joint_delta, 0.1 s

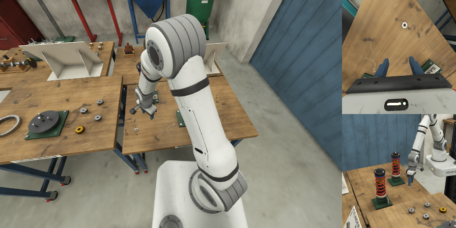R joints -39 33 117 0 22 75, 451 315 129, 12 9 -99, 58 80 15, 56. Torso joints 503. Camera -4 153 784, 58 2 -82, 4 -100 0

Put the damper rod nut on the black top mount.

R453563457492514388476
